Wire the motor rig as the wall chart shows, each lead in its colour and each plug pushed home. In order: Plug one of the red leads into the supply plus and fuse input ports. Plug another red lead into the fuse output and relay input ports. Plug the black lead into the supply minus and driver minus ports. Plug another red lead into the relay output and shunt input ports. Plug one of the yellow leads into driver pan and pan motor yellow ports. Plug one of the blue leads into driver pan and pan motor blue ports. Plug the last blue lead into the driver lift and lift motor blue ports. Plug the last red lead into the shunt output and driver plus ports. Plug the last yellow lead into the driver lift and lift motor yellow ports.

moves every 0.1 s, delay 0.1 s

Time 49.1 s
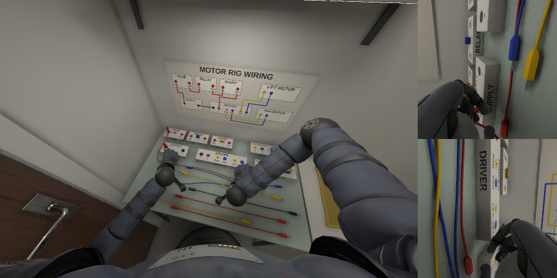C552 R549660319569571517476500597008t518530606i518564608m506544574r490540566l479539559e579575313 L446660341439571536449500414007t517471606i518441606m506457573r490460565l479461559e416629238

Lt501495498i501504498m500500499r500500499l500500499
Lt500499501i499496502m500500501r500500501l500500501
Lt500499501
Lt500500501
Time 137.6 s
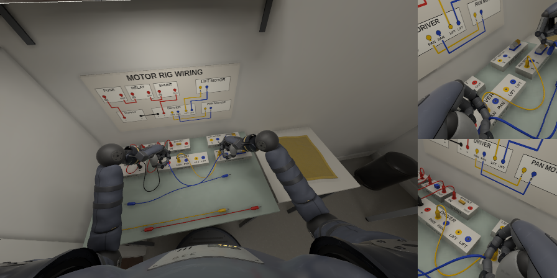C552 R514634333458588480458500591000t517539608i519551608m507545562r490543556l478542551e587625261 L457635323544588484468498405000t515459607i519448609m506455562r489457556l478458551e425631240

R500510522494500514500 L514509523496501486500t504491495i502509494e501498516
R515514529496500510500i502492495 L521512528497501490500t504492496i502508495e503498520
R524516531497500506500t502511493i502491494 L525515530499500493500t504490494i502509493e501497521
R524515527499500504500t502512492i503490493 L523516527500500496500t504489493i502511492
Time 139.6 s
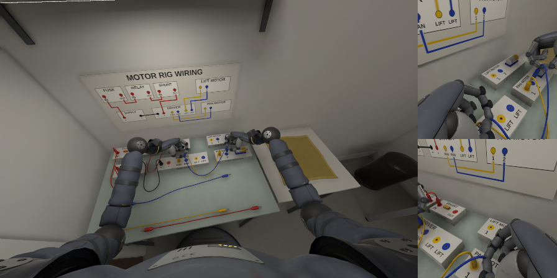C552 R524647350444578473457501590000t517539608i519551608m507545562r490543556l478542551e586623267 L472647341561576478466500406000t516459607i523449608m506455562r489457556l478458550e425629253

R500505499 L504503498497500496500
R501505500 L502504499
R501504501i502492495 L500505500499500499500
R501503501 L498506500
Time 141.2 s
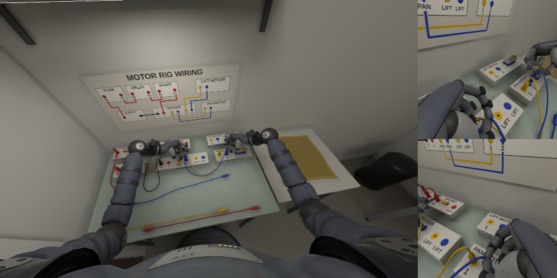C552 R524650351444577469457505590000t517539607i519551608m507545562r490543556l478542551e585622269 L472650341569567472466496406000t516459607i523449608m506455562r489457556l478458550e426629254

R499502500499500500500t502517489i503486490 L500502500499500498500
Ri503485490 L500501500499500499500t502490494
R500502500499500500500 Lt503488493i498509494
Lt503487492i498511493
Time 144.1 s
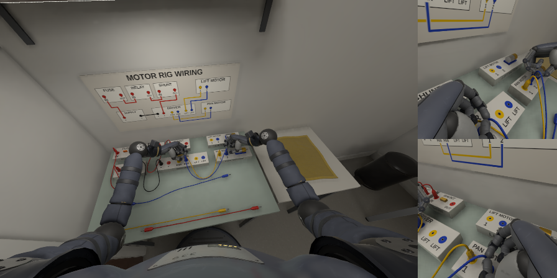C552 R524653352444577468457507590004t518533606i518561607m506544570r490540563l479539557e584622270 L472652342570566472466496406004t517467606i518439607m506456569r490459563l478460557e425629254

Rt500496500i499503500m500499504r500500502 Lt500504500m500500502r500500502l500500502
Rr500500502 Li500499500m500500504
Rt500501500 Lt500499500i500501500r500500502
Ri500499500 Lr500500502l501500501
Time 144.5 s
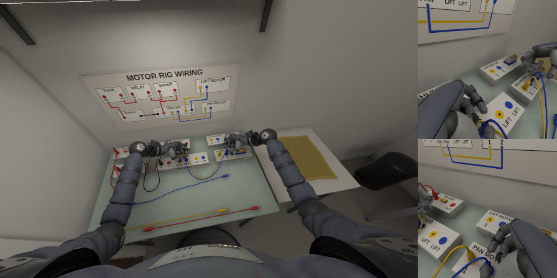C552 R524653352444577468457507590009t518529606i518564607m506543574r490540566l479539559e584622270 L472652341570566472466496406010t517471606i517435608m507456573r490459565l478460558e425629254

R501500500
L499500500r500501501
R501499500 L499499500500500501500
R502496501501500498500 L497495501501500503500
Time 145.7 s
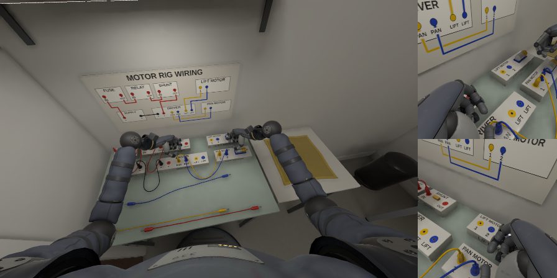C552 R528641353460589477459505591009t518530607i518564607m506543574r490540566l479539559e590618272 L463640341550584479472493404008t518470606i518436608m507456574r490460566l479460559e416625255

R491482484506499487500 L487485485500494517500
R489491482506499486500 L487491484500494517500
R488496482507499486500 L488495484499494517500
R488500482507499486500 L488498485499493517500
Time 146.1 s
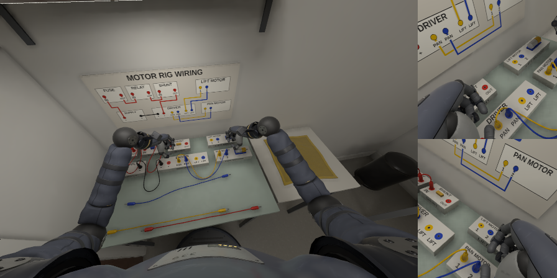C552 R525635346479597486458504591009t518530607i518564607m506543574r490540566l479539559e591618272 L456635335529594483483487402008t518470606i518436608m507456574r490460566l479460559e411624254

R488503483507499487500 L488499485500493517500
R489505483506499487500 L488501484500494517500
R491507483506499486500 L488501483499494517500
R492508485507499486500 L488502484499493518500
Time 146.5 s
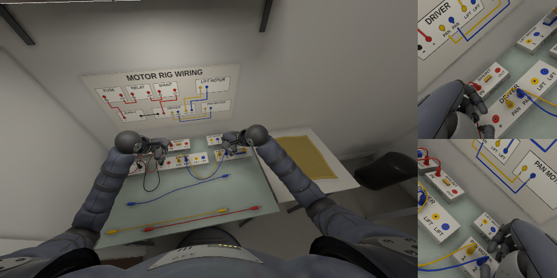C552 R521637338502600497458503591009t518530607i518564607m506543574r490540566l479539559e588620272 L450635327504599484499484401008t518470606i518436608m507456574r490460566l479460559e408622253

R493509486507499486500 L488502484499493518500
R493510486507499487500 L488503483499494517500
R494511486507499487500 L486504482500494517500
R495513486507499486500 L485505481500494517500
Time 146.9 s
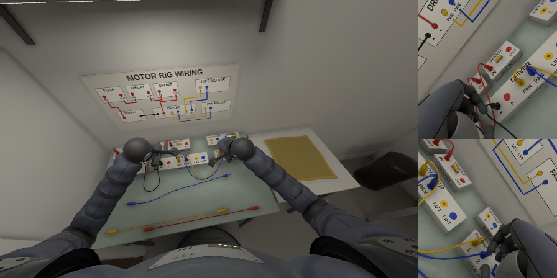C552 R519641333521597508457502590009t518530607i518564607m506543574r490540566l479539559e585621270 L443636320480596483513485402008t518470606i518436608m507456574r490460566l479460559e406621252

R496513487507499486500 L485507480499494517500
R496513488507499487500 L484509478500494517500e512512480
R497514488507500487500 L481512475500494517500e521518466
R497514487507500487500 L478517469499494516500e511512458
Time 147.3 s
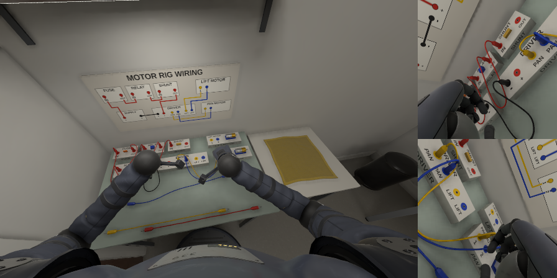C552 R518646328540590518457501590009t518530607i518564607m506543574r490540566l479539559e582623269 L435639310458589480525490404008t518470606i518436608m507456574r490460566l479460559e409625244

R497514487507499487500 L474522466499495515500e504505451
R496515489506499487500 L472526464500496514500e506503442
R497515490506499487500 L473527464500496513500e510500440
R498516492505499489500 L477526470500496512500e513498448
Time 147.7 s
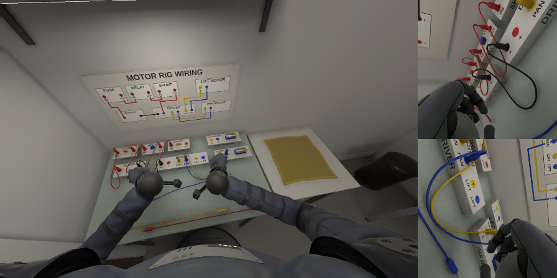C552 R517652323556578527456500590009t518530607i518564607m506543574r490540566l479539559e578625268 L423649295443578476533496406009t518470606i518436608m507456574r490460566l479460559e412626221

R499518494504500492500 L483525478500497510500e516497459
R499518497503500495500 L491523487500498508500e514499476
R499515499502500497500 L497520495500499505500
R500509500501500498500 L500512500500499503500
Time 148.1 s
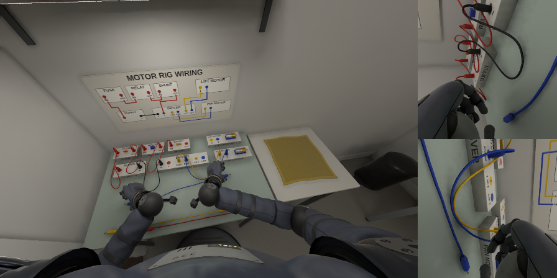C552 R517659322563571531456500590009t518530607i518564607m506543574r490540566l479539559e576626266 L418658289435572474537499407009t518470606i518436608m507456574r490460566l479460559e417626210

hold
L501501500500500500500
hold
R500500500
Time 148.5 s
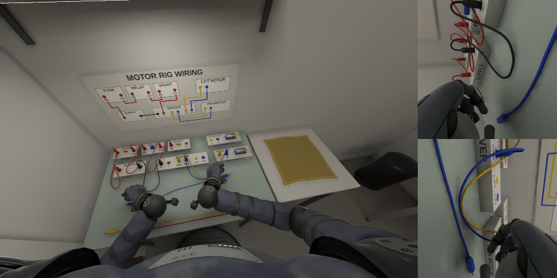C552 R517660322564571531456500590009t518530607i518564607m506543574r490540566l479539559e576626266 L418660289434571474537500407009t518470606i518436608m507456574r490460566l479460559e417626210

R500506500 L500506500500498500500
R501513501500501500500 L501513500500496500500
R501517501500502500500 L501516500500496500500
R500516501t500503500i500497501 L501516500500497500500t500497500i501504500
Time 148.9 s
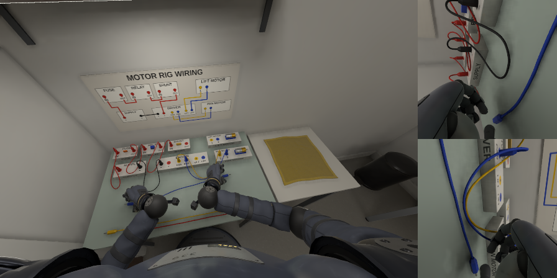C552 R518663322564570531457500590009t518530607i518564607m506543574r490540566l479539559e575627265 L418664289435570471540500409009t518470606i518436608m507456574r490460566l479460559e420627210

R500514500500501500500t500505500i501495501 L500514500t500495500i501505500
R500512499i501495500 L500512500500499500500i501506500
R500508500i501494500 L500507500i501506500
Rt500502500i500494500 Li500505500
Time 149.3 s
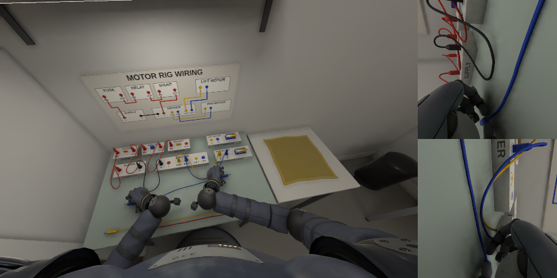C552 R518669322564570530458500591002t517534607i518560608m506543574r490540566l479539559e574628264 L418669289436570470543501410002t517466606i518441608m507456574r490460566l479460559e421628211

Lt500499500i500505500
Rt500502500i501494500 L501504499t500498500i500505500
Rt500503500 Lt500497500i501505500
Ri501494499 Lt500497500i501505500
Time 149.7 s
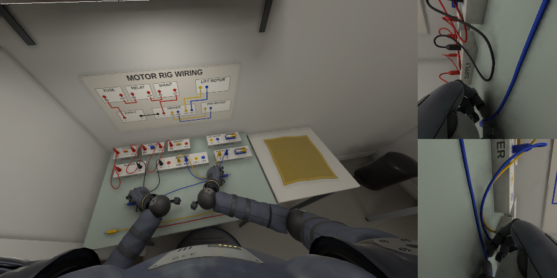C552 R517669323564571530458499591000t517536607i519556608m506543574r490540566l479539559e574628264 L418669289436570470543501410000t517464606i519444608m507456574r490460566l479460559e421628211

Rt500503500i501495499 Lt500497500i501505499
Rt500504500i500495499 L501504498t500496500i501505499
R501499497499501500500 L502499497499502499500t500496500
R500493496499502500500t500505500 L503493497499505499500t500496500i500505499
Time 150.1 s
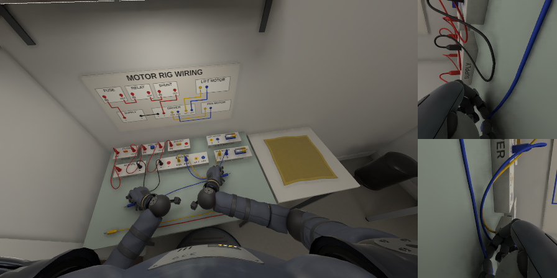C552 R517668322564571530459500591000t517539607i519553609m506543574r490540566l479539559e574628264 L418668289436571471542500409000t518461607i519447608m507456574r490460566l479460559e421627210

R499485497500503500500t500502499i500498499 L502485498500507500500t500500499i500501499
R498479498500504499500t501505497i501495497m500501499r500501498l500501499 L502480498500508501500t500496497i500504497m500500499r500500499
R498482498500504499500m500500497r500500497l500500498 L503482498500507500500t501494496i501506496m500500497r500500497l500500498
R498487498m500500497r500500497l501500497 L502487499500505500500t501492496i502508496
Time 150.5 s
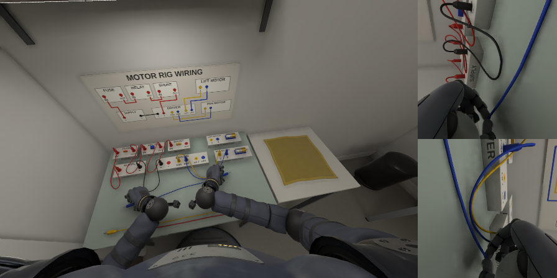C552 R517662321566571527463500593000t517539608i519553609m506543573r490540565l479539559e572628264 L419662288433571477533500406000t517461607i519447608m507456574r490460566l479460559e417625208

R499493499500501500500m500500497r500500497l501500497 L501493499500503500500m500500497r500500497l500500497
R500497500m500500497r500500497 Li501507496m500500497r500500497
Rm500500497r500501498l500501498 Lm500500497l501499498
Rr500501498 Lm500500497r500500497l501499498
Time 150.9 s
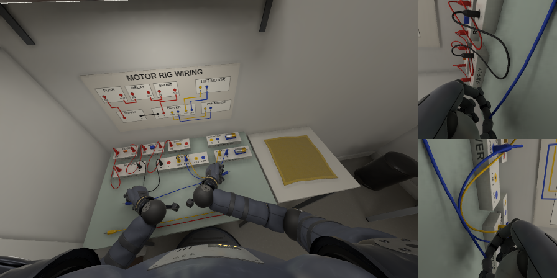C552 R517659320566571525464500593000t517539608i519553609m506543569r490540561l479539555e571628264 L420660288433571479530500404000t517460607i520448608m507456569r490460561l479460555e416625207

Rm500501498 Lm500500497l500499498
Lm500500497r500499497l500500498
Lm500500497r500499497l500500498
Lm500500497l500499498
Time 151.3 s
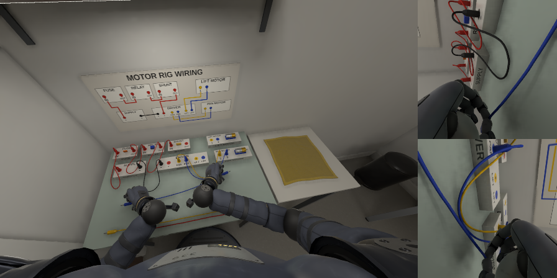C552 R517660321566571525464500593000t517539608i519553609m506544567r490541560l479540554e571628264 L420660288433571479530500405000t517460607i519448608m507456566r490460559l479459553e416625207

L500499501t502492495i502508495m500499498r500499499
R501497502499501503500t501508496i502493496m500500499r499501499l500501499 L503497504499501498500t503487492i503512492r500498499
R502493505498501505500t501509495i502492495m500500498r500501498l500501498 L507493507499503494500t503484490i503514490e497501507
R503489508498501509500m500500497r500501497e509496505 L512488512498505490500
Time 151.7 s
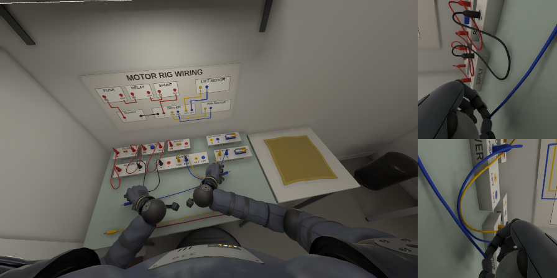C552 R517659321564573524465500594000t518540608i520552609m506544566r490541560l479541554e572628265 L421659289434572479529499404000t517460607i519448608m507455563r490458557l478458552e416625208

R504485510497501512500l500501498 L516484517498507487500t503484489i503515489r499499499
R506482513496501514500r500501498 L519482520498508484500
R506481514496502516500m500501499 L519481521497508483500m500500499
R506481515496502516500 L520480522497508483500
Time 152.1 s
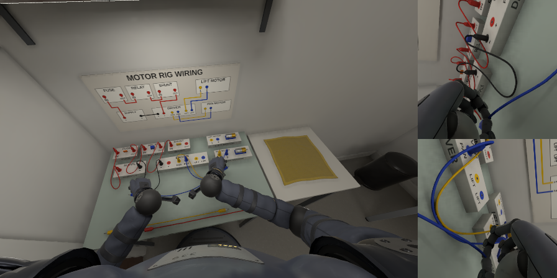C552 R518652326548586519467498594000t519540607i523552608m506545564r490543557l478542551e577626266 L429651298450585483516490402000t517460607i520448608m507455563r490457556l478458551e416627216

R506481515495502516500 L520480522498508483500i503515489l500500499
R507480515495502516500 L520481522498509482500
R507481515496502517500 L521481522497509482500
R507482516496502517500 L524481522497508483500
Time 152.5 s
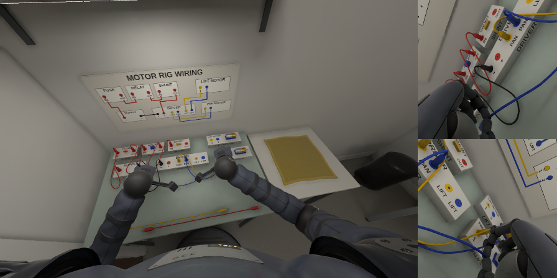C552 R520644333526596511470497595000t519540607i523552608m506545563r490543556l478542551e582624267 L439643308472595485499484401000t517460607i519448608m507455562r490457556l478458551e420630228

R509483517496502516500 L527482521497508483500
R509484518496501516500 L532484519497508483500
R510485519496501517500 L537485518498508483500e513501531
R511486520495502517500 L544486516498508483500e501496531
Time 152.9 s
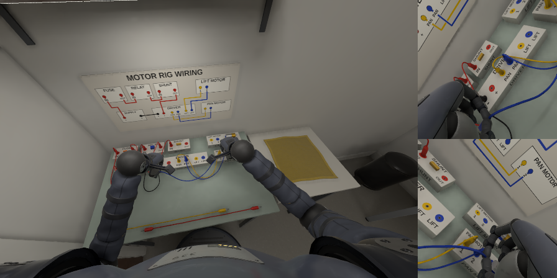C552 R522638339505600505473496596000t519540607i523552608m506545563r490543556l478542551e586622268 L451637315492598483485482403000t517460607i519448608m507455562r490457556l478458551e427631242

R511486520495502516500 L548488514498508483500e498494530
R511487521496502516500 L550490513498507484500e501494528
R513488522496502516500 L551491513498507484500e504495527
R514488523496502517500 L552490512498507484500e501492527
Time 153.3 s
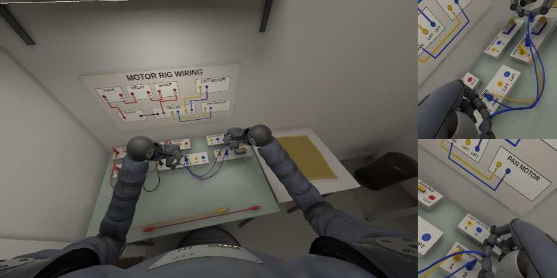C552 R526632348481598498476497597000t519540607i523552608m506545563r490543556l478542551e589620270 L473632321513597480470484406000t517460607i519448608m507455562r490457556l478458551e427629255

R513489523496502517500 L552491512497507484500e503491526
R510492523496502516500 L552491512497507484500e503490525
R507495524495502516500 L552492513498507484500e500489526
R500501527496502515500 L548495515498507484500e498487526
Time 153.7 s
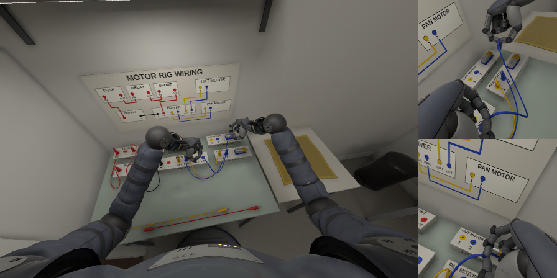C552 R530627359454589492480499598000t519540607i523552608m506545563r490543556l478542551e588619273 L499627327534590473455490411000t517460607i519448608m507455562r490457556l478458551e428624267

R492509528497501514500 L540500518498507484500e500489521
R483517525498501510500t500509494i498492495 L517511522498506486500e497494509
R477522521499501506500t500511493i498491494 L492523524499504489500
R474524518499501503500t500512492i499489493 L475529524499502492500
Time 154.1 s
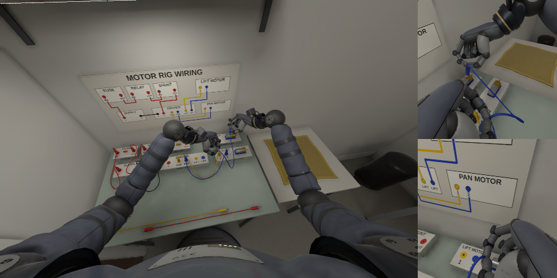C552 R525632369441580489481499598000t519540607i522551608m506545563r490543556l478542551e580619278 L508629334546582466446496416000t517460607i519448608m507455562r490457556l478458551e426621272

R474524517499501502500t501514491i500488492 L469530521500502495500
R478521515500501502500t501515490i501486491 L472527518500501497500
R484519511t503516489i503485490 L478524515500501498500
R490516507 L485520511500500499500
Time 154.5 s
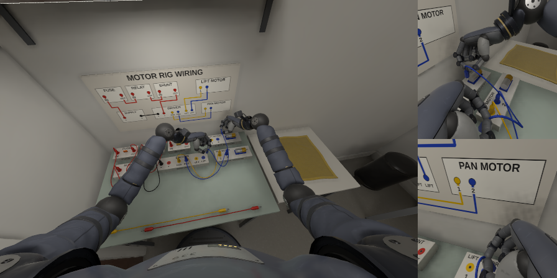C552 R515643376438578489482500598000t517540607i519551608m506545563r490543556l478542551e572619282 L497642343551578464443500418000t517460607i519448608m507455562r490457556l478458551e423621272

R493513505t503515490i503486491r499501499l500500499 L490515507
R495508502t502511493i502490494m500500499 L495509502
R498502500500500500500t502508495i502493496
L500501500
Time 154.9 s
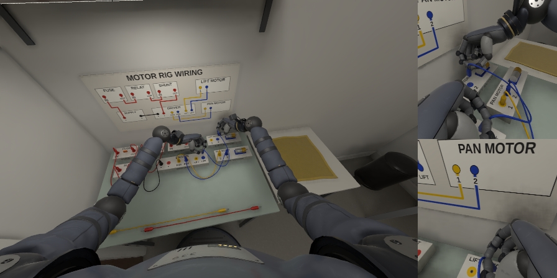C552 R512646377438578489482500598000t518540607i521551608m506545562r490543556l478542551e570619283 L494646345551578464443500418000t517460607i519448608m507455562r490457556l478458551e423621271

R501500500 L501500500
hold
hold
hold
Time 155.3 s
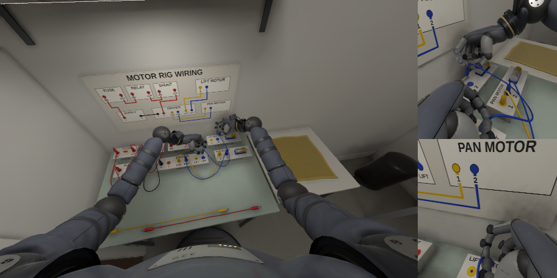C552 R512646378438578489482500598000t519540607i525550608m506545562r490543556l478542550e570619283 L494646345551578464443500418000t517460607i519448608m507455562r490457556l478458551e423621272

R500499499497502501500e504499502 L500500500498500499500
R500500499494504501500 L500500500496500498500
R501501500492505501500e507495505 L500500500494500498500
R500500500491505501500 L500501500494500498500
